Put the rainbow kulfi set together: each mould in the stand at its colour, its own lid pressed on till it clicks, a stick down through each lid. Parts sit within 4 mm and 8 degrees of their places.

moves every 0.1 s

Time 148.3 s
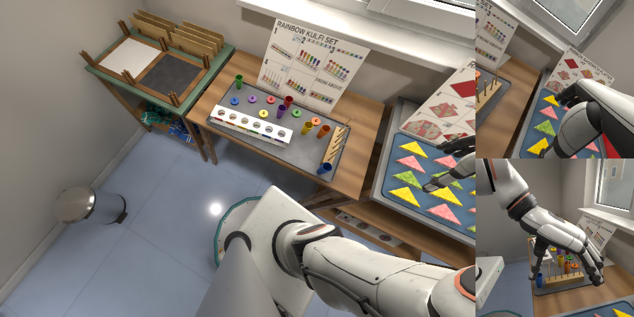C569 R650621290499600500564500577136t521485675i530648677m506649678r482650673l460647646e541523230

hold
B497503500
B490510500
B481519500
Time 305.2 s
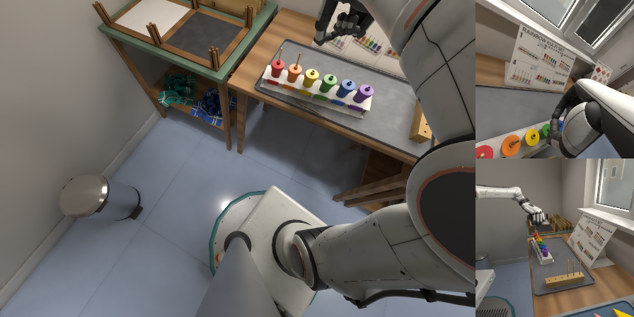C569 R566585372509599504592490538000t525557654i526576656m509563596r486559585l469557577e546526250

Ri500498499
R500498497500501500500t500500501i500500501l501500501
R499493492501502500500t499490510i498509508m499500503r500499503l501500502
R497490486501505500500t497474519i496524516m499498506r500498506l501498504
R496493479502509499500t497469517i496529515m500498506r500499507l501498504
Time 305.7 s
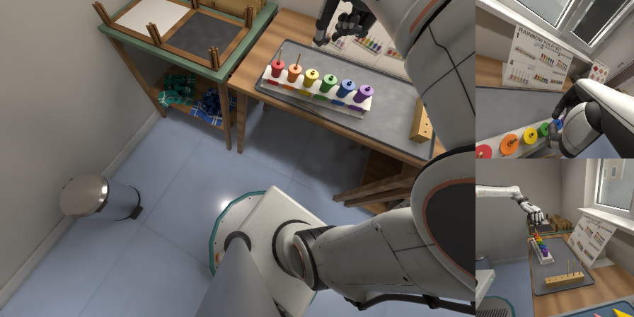C569 R565583369509599504593490534008t524545666i524587666m509562599r486558589l470556580e546525248

R495501476502512498500t498476510m500499505r500499504l500498504
R495510476503514498500t499487503i499513504m500501504r500500503l500500503
R495520479503516499500t500495501r500500501
R496529483503517499500t500496500
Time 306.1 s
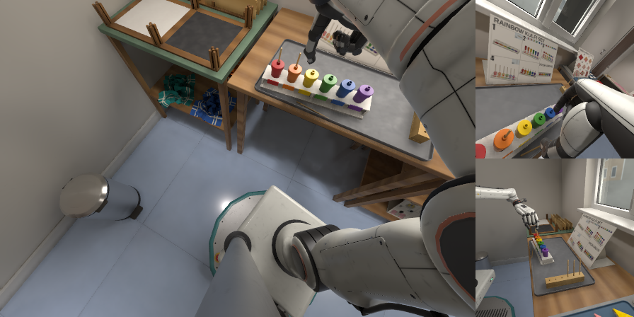C569 R563586360513599508598486514044t521521676i521611676m509561605r486557594l470555584e546525245

R497535487502518499500t500501500
R498539490502518498500t500501500
R499541492503519498500
R499540494503518499500
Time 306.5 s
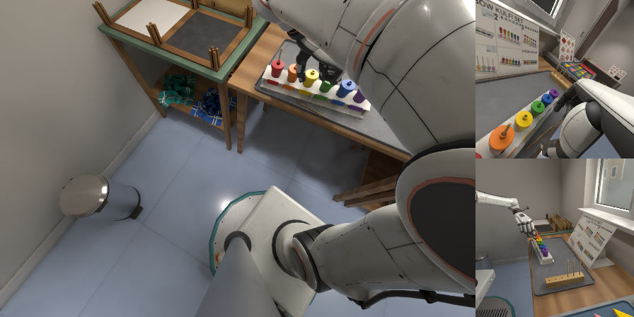C569 R562603356518598509598484486045t522521675i521612676m509562606r486557594l470555584e544526252

R499539496503516499500
R500538497503515499500
R500534498502513499500
R500527499502511500500
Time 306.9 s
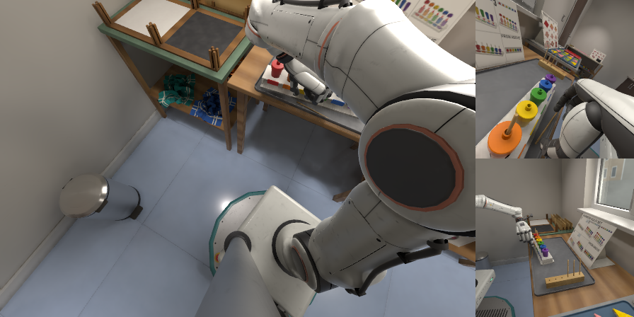C569 R562619355522597509591483463045t522521675i521612676m509562606r486557594l470555584e541529262

R500518499502508500500
R500508499
R500501499
hold
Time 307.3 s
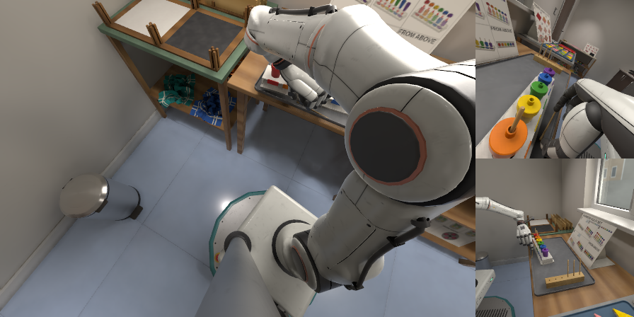C569 R562624355523597509588483456045t522521675i521612676m509562606r486557594l470555584e540531266

hold
R501501500
R502504502
R502506502
R501507501
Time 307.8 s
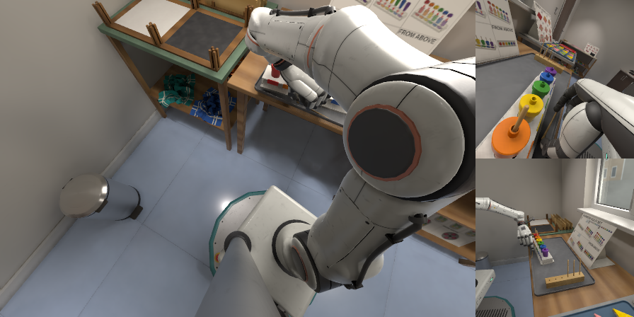C569 R562626356523597509588483456045t522521675i521612676m509562606r486557594l470555584e540531267

R500507500
R500506500
R500503499
R501502499t497501499
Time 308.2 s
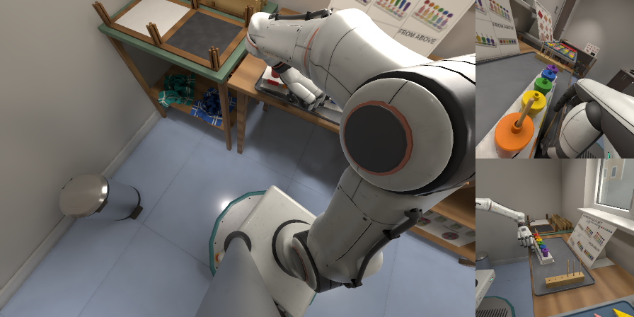C569 R562628356523597509588483456044t522521675i521612676m509562606r486557594l470555584e540532268

R501502499
hold
Rt497501500
Rt497501500
hold
R501500498t498502500
R501498498
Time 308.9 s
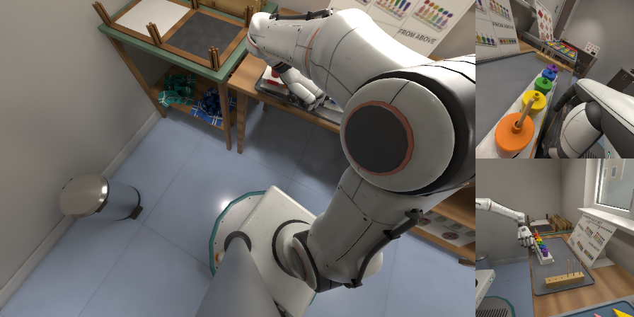C569 R562629356522597510588484456042t519523674i521612676m509562606r486557594l470555584e540532268

R503497498t499502499
R504497497t504498500
R506498496t504497501
R508499496t503497501
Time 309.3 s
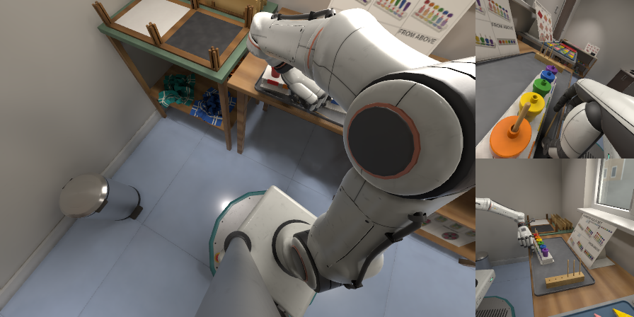C569 R564628355523597509588483456043t521522675i521612676m509562606r486557594l470555584e540531267

R511500495
R513499494
R514499494t498500500
R514499493t500499500
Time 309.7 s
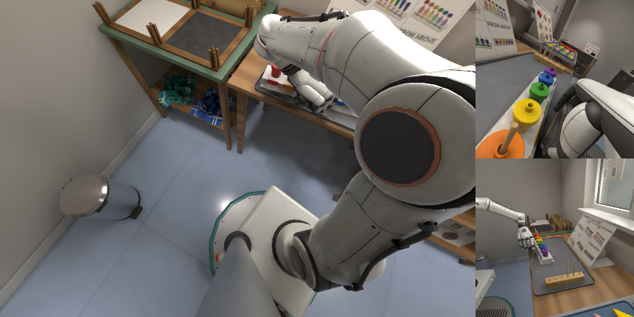C569 R569628353523597509589484456044t521521675i521612676m509562606r486557594l470555584e542530265

R515499493t499500500
R515499493t501501500
R514499493t500501500
R513500494t501500500
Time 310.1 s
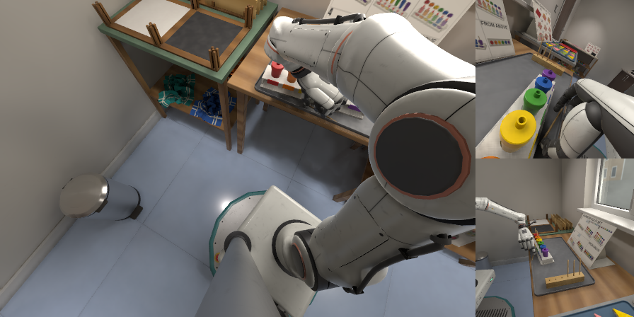C569 R575628350522597509589484457044t521521675i521612676m509562606r486557594l470555584e544529262

R510500495
R508499496
hold
hold
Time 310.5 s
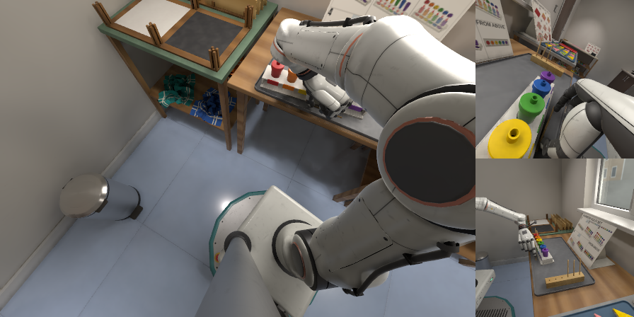C569 R578628349523597509589484456044t522521675i521612676m509562606r486557594l470555584e545528260

hold
hold
R497499500
R494499501
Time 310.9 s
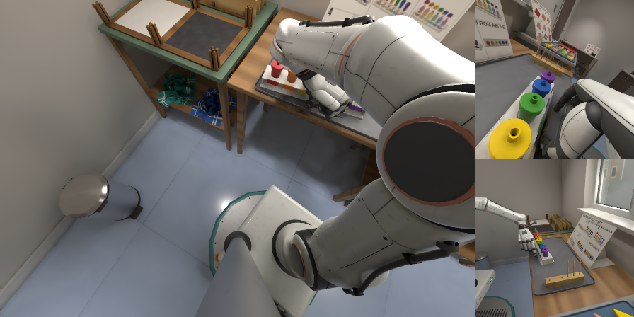C569 R578628349523597509588483456044t522521675i521612676m509562606r486557594l470555584e545528261

R490500503
R489500504
R491499504
R494499503
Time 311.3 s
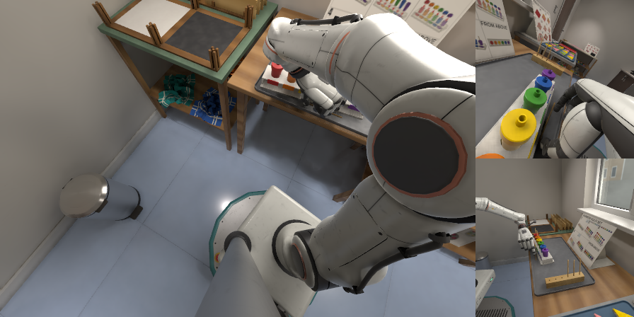C569 R574628351523597509588483456044t522521675i521612676m509562606r486557594l470555584e543529263

R496500503
R498500503
R501499502
R503499500
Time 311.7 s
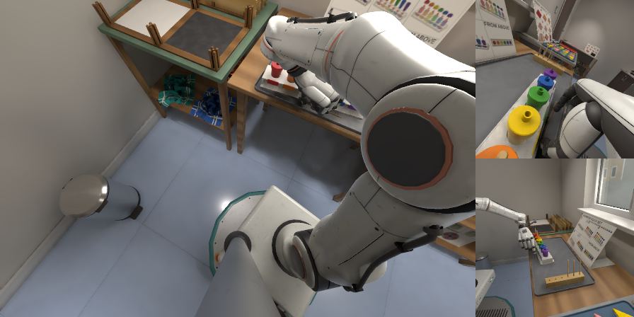C569 R572628353523597509588483456044t522521675i521612676m509562606r486557594l470555584e543530264

R506499498
R508499496
R509499495
R510499495
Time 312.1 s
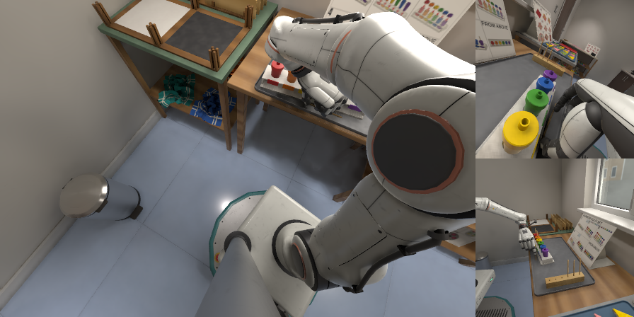C569 R575628352523597509588483456044t522521675i521612676m509562606r486557594l470555584e544529263

R512500494
R514500494
R515499493
R516499492t498500500
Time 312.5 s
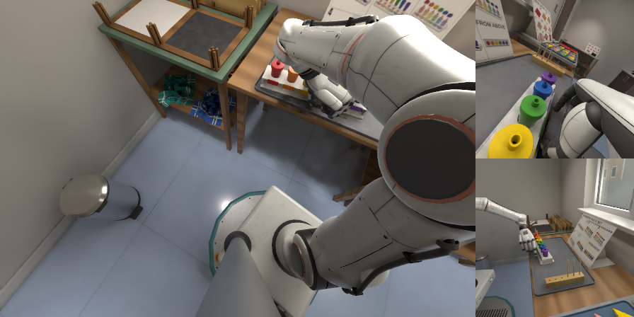C569 R581628349523597509589484457044t522521675i521612676m509562606r486557594l470555584e546528260

R517499492t500499500
R516499493
R515499493
R515499493
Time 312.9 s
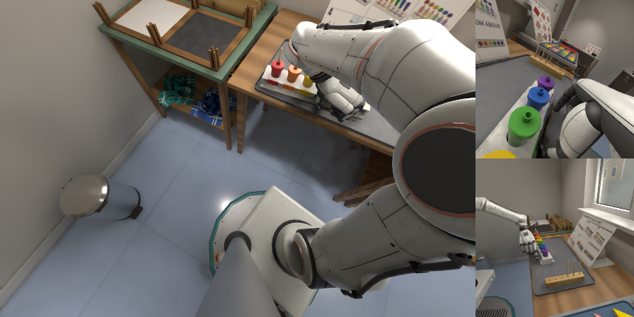C569 R588628346522597509589484457045t521520675i521612676m509562606r486557594l470555584e547527257

R513499494
R510499495
hold
R502499498
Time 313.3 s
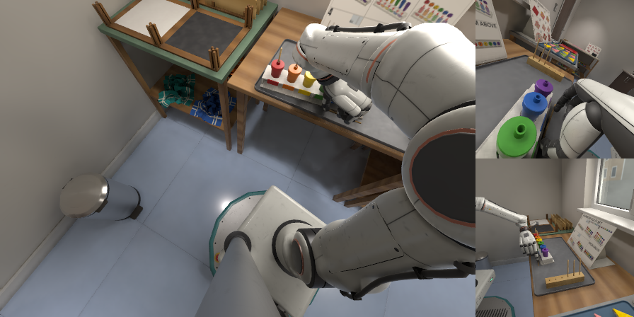C569 R592628345523597509589484457045t522520675i521612676m509562606r486557594l470555584e548527256

hold
hold
hold
R503499498
R506499497
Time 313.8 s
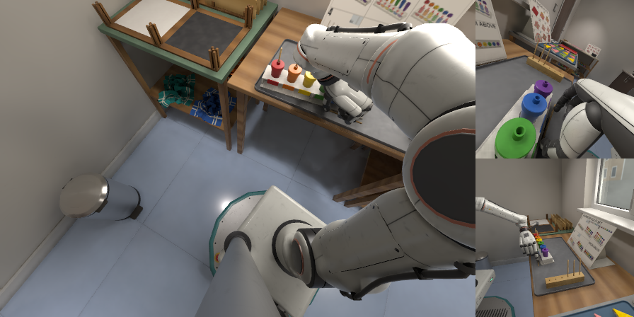C569 R593628344523597509588483456045t522520675i521612676m509562606r486557594l470555584e548527256

R510500495
R513500494
R515499493
R517499491
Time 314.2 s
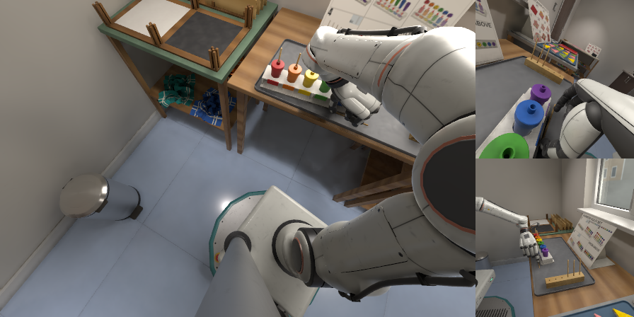C569 R599628342523597509588483456045t522520675i521612676m509562606r486557594l470555584e549526254

R517499491
R518499492
R518499492
R518500491
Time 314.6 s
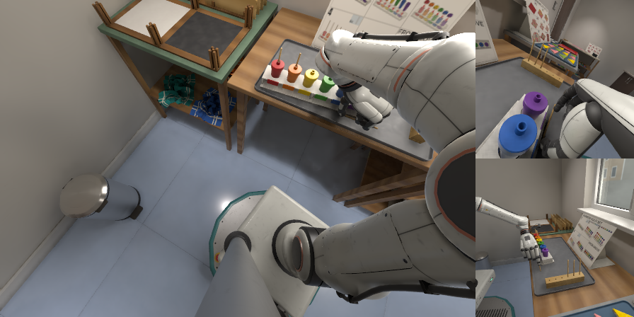C569 R606628339522597509589484457045t522520675i521612676m509562606r486557594l470555584e550526251

R518499492
R517499492
R515499493
R513499493
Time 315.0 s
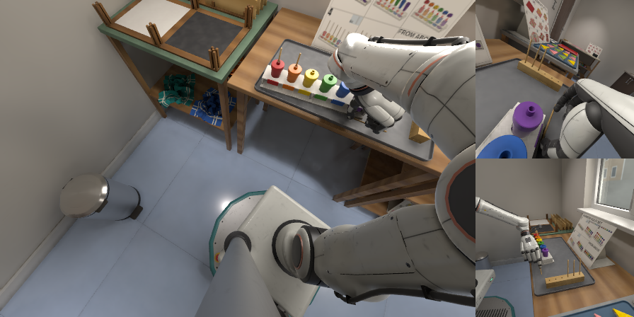C569 R613628336522597509589484457045t522520675i521612676m509562606r486557594l470555584e551525249

R511499492
R507499492
R506500492
R507500492500498500500
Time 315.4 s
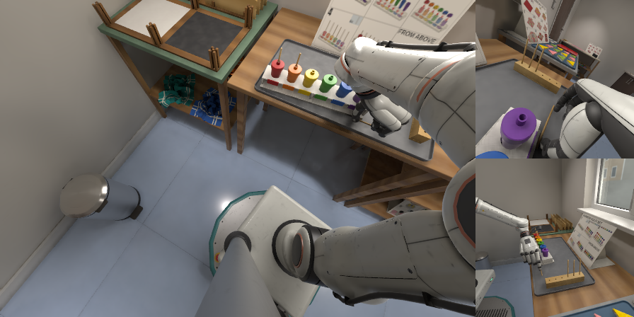C569 R617628333523597509589484457045t522520675i521612676m509562606r486557594l470555584e552525247

R511499493500496500500
R515499494500494500500
R518499494500492500500
R519499495500491499500
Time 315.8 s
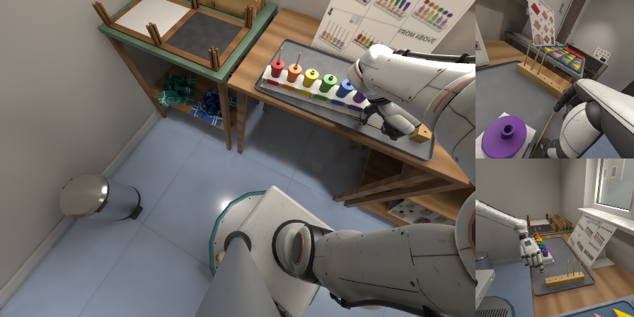C569 R623628330521597511593484467045t522520675i521612676m509562606r486557594l470555584e551524243

R518499497500491499500
R517499500501491499500
R516499501501492499500
R514499502500493499500
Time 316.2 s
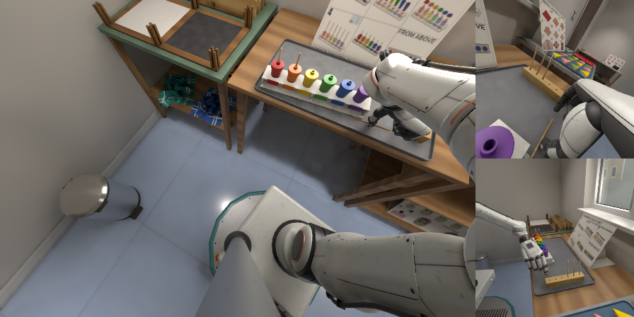C569 R631628331520597514596484479045t522520675i521612676m509562606r486557594l470555584e551524239

R511498504500495500500
R509498504501496500500
R506499503501496499500
R502498501500497499500
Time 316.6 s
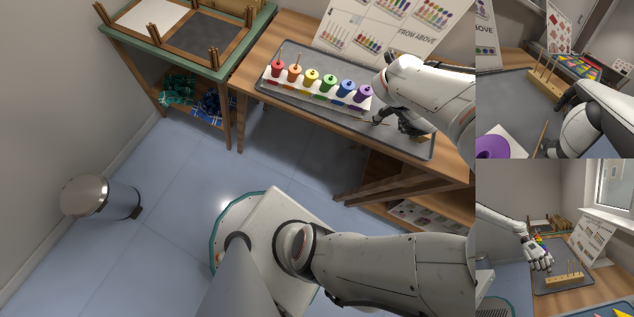C569 R634628333519597515598484485045t522520675i521612676m509562606r486557594l470555584e552524239

R500493500500497499500
R499488499501496500500
R499481499501494500500
R499478500500492500500
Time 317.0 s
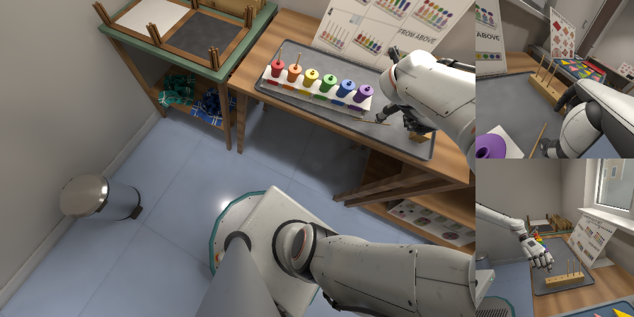C569 R633622333518597517598483493045t522520675i521612676m509562606r486557594l470555584e550524235

R499484501500494500500
hold
hold
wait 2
R500499499
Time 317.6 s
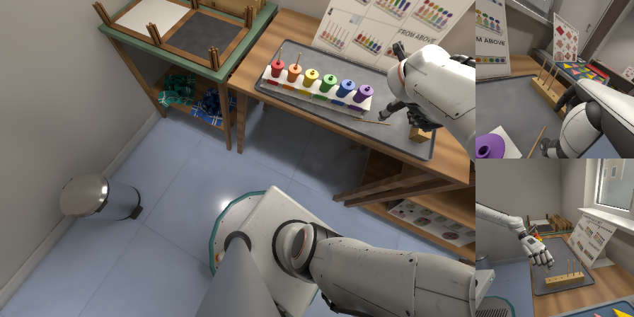C569 R633620333517597518599483496045t522520675i521612676m509562606r486557594l470555584e548524232

Rt500503497i500494490
Rt501508489i502489480
R501498500t502511480i502490483
Rt500505488i502491492
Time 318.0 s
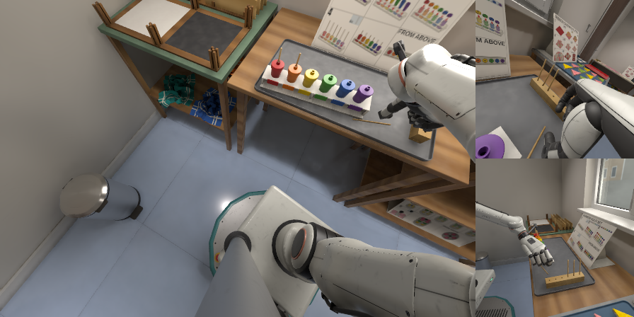C569 R633619333517597518599483496028t524531659i523599657m509562606r486557594l470555584e548524232

R501498500t500506492i501490499
R502499500t501509497i501488500
R502499501499498500500t502510497i501494500
R502499501499494500500i500496500
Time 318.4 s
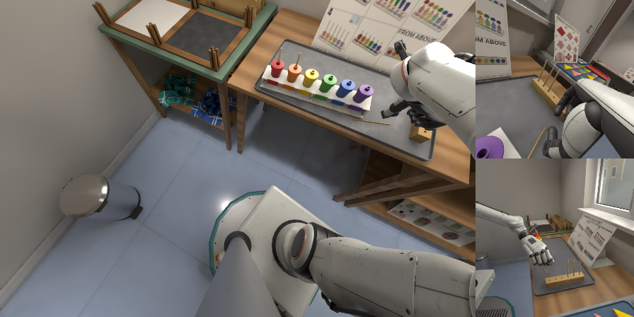C569 R634619334517597517599483498014t524539655i525589657m509561606r486557594l470555584e549524233

R502499501499491500500t500505500i500498500
R502499501499490500500t499497500i500498499
R502500501498489500500t500503498i501492497m500500497r500500497l501501498
R502501500498488500500t500503500i500499500m500501500r499500500l501500500
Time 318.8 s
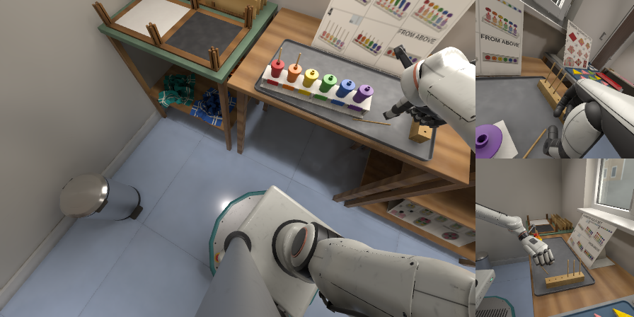C569 R635619335513598516598484515008t524543654i526584656m509561604r486557592l470556583e548524231

R502501500498486500500t501504499i501498499r499500500
R501502500498485500500t501508498i501495498m500500497r500501497l500500498
R501502500497484500500t500502500i500501500m500500501r500500501l500500501
R501502500497483500500
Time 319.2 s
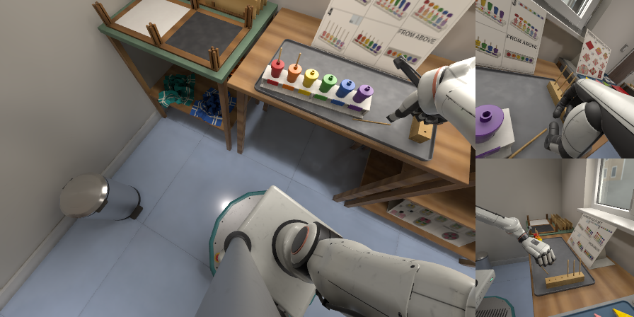C569 R635621335510599514591486538003t525549653i526583655m509562604r486557593l470555584e546524230

R501502500498484500500i499505502
R501502499498484501500
R502502499498485500500
R502502500498485500500
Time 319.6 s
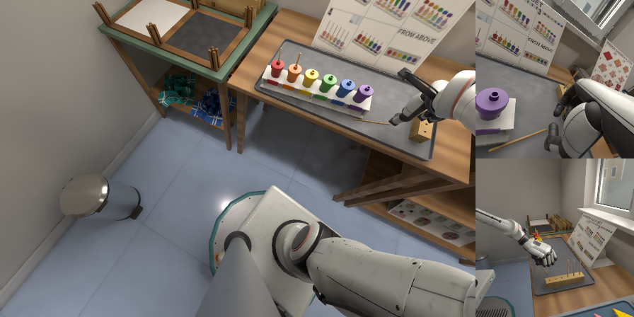C569 R635622335507599512581488557006t524547654i525587657m509562606r486557594l470555585e546524230

R501503500498486500500
R501502499498487500500
R501502499497486501500
R501502500497485501500
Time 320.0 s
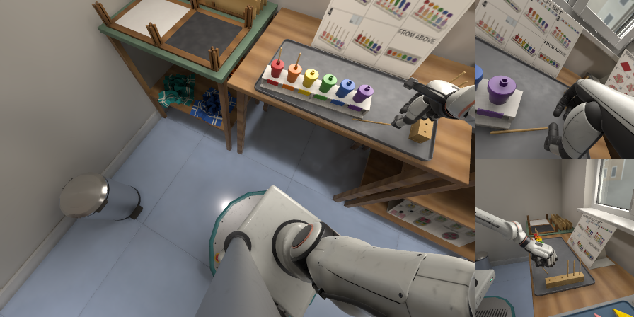C569 R636623335503600508565491576006t524547654i525587657m509562606r486557594l470555585e548524232

R501503500497484501500
R500503500498483501500
R500503500498484501500
R500503500497485500500
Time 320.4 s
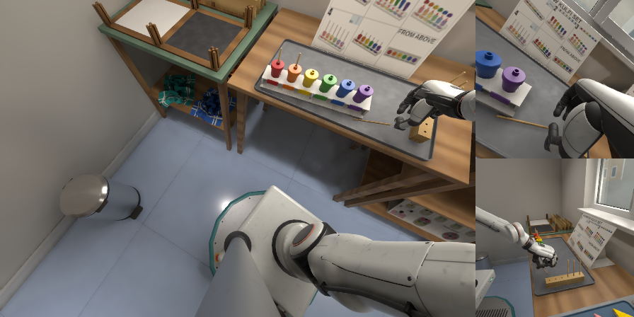C569 R635625335501600505545495589006t524547654i525587657m509562606r486557594l470555585e552524236

R500503500497485500500
R500502500498487501500
R501502500498489501500
R500502500498490501500
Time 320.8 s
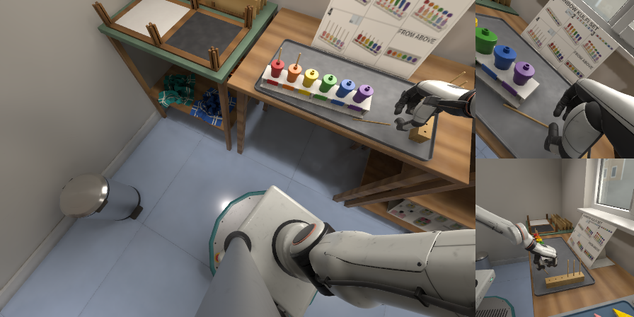C569 R636626335501600501527499596006t524547654i525587657m509562606r486557594l470555585e557524240

R500502500499491501500
R500502499499493500500
hold
R500499499500499500500
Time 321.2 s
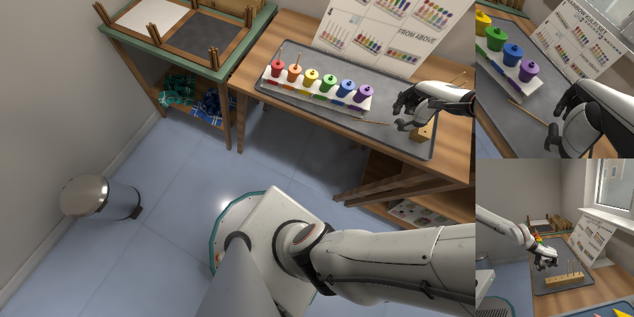C569 R636627335501600500518500598006t524547654i525587657m509562606r486557594l470555585e559525241

hold
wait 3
R499500500
R498500500
hold
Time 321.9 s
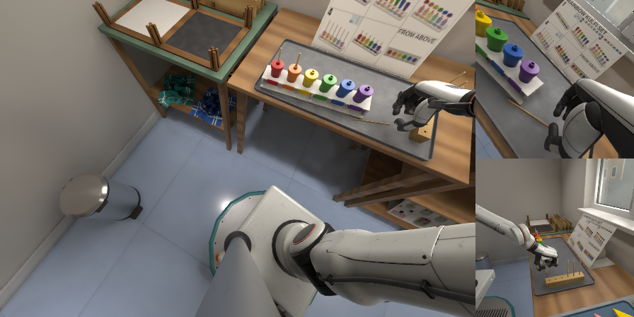C569 R635627335500600500518500598006t524547654i525587657m509562606r486557594l470555585e559525241

hold
R498507500
R497514501
R497518500
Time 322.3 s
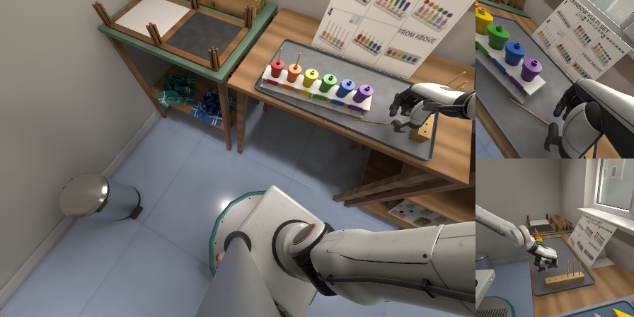C569 R635630336500600500518500598006t524547654i525587657m509562606r486557594l470555585e560525242

R499516499
R500513499
R500509500
R500504499
